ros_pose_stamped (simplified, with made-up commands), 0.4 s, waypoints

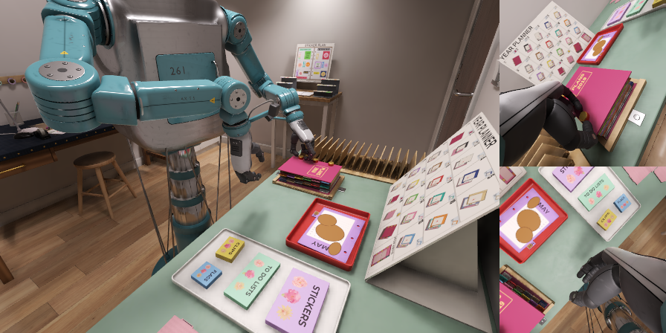R 389 3 131, -15 77 -62, 12 -61 -79, 30, tips 15 24 125, 21 70 126, 4 69 126. L 356 273 52, 0 0 -100, -98 19 0, 16, tips 18 -25 107, 17 -69 108, 6 -43 71. Base. Camera 794 -447 427, -63 64 -44, 72 69 -2
right_pose: {position: {x: 0.3893, y: 0.0027, z: 0.1312}, orientation: {x: -0.896, y: -0.085, z: 0.042, w: 0.435}}
right_gripper: {position: 0.0300}
right_thumb: {thumb_x: 0.0147, thumb_y: 0.0245, thumb_z: 0.1245}
right_index: {index_x: 0.0213, index_y: 0.0695, index_z: 0.1260}
right_middle: {middle_x: 0.0039, middle_y: 0.0694, middle_z: 0.1256}
left_pose: {position: {x: 0.3559, y: 0.2732, z: 0.0521}, orientation: {x: 0.635, y: -0.773, z: 0.002, w: 0.000}}
left_gripper: {position: 0.0157}
left_thumb: {thumb_x: 0.0183, thumb_y: -0.0251, thumb_z: 0.1066}
left_index: {index_x: 0.0170, index_y: -0.0689, index_z: 0.1080}
left_middle: {middle_x: 0.0064, middle_y: -0.0425, middle_z: 0.0710}
base: {forward: 0.0000, left: 0.0000, turn_left: 0.000}

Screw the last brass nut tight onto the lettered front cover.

right_thumb: {thumb_x: 0.0148, thumb_y: 0.0244, thumb_z: 0.1245}
right_index: {index_x: 0.0213, index_y: 0.0695, index_z: 0.1261}
right_middle: {middle_x: 0.0039, middle_y: 0.0695, middle_z: 0.1256}
left_pose: {position: {x: 0.3609, y: 0.2840, z: 0.0931}, orientation: {x: 0.602, y: -0.799, z: 0.002, w: 0.000}}
left_gripper: {position: 0.0206}
left_thumb: {thumb_x: 0.0172, thumb_y: -0.0229, thumb_z: 0.1066}
left_index: {index_x: 0.0169, index_y: -0.0710, index_z: 0.1081}
left_middle: {middle_x: 0.0064, middle_y: -0.0435, middle_z: 0.0740}
